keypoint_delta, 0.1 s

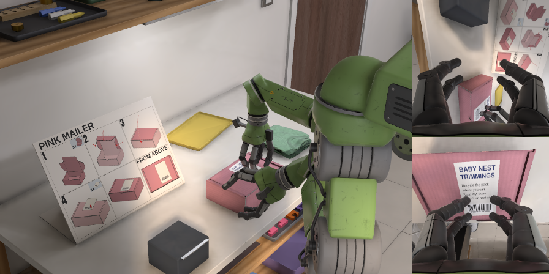R 154 896 1439, 2 100 -2, 64 0 77, 35, tips 18 -25 146, 18 25 147, -18 25 147, -18 -25 147. L 83 861 1217, -73 60 33, -48 -79 39, 69, tips 18 43 147, 18 -43 147, -18 -43 147, -18 42 147. Base. Camera 993, 0 48 88, 100 0 0

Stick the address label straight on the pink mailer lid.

R514462515498500497503500504t500500500i500500501m500500500r500500500 L501500499497495502501503498t500500500i500499500m500500500r500500500 B500500500
